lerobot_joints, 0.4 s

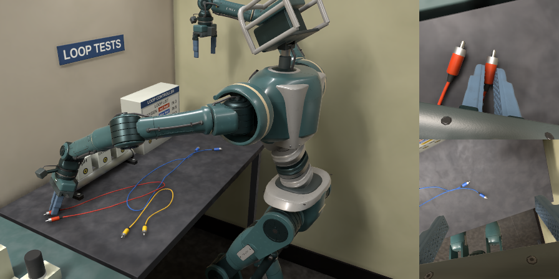R joints 134 28 -118 66 -53 102 -148, 514 -215 1222, 0 0 -100, 0 -100 0, 110. L joints 87 54 -121 59 -102 57 -91, 537 566 816, 12 40 -91, 95 -30 0, 13. Torso joints 391. Base. Camera -452 1035 1524, 54 -73 -42, -80 -60 2
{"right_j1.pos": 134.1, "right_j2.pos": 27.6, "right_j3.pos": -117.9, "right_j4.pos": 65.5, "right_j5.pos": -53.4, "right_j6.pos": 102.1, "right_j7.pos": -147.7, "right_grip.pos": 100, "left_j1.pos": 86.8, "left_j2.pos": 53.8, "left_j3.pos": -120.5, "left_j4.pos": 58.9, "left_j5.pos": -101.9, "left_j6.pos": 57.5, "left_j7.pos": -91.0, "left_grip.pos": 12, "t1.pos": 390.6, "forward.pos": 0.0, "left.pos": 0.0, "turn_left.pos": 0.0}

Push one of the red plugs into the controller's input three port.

{"right_j1.pos": 134.2, "right_j2.pos": 27.7, "right_j3.pos": -117.9, "right_j4.pos": 65.8, "right_j5.pos": -53.3, "right_j6.pos": 102.0, "right_j7.pos": -147.6, "right_grip.pos": 100, "left_j1.pos": 89.9, "left_j2.pos": 58.1, "left_j3.pos": -121.6, "left_j4.pos": 67.4, "left_j5.pos": -105.5, "left_j6.pos": 58.7, "left_j7.pos": -88.3, "left_grip.pos": 0, "t1.pos": 390.7, "forward.pos": 0.0, "left.pos": 0.0, "turn_left.pos": 0.0}
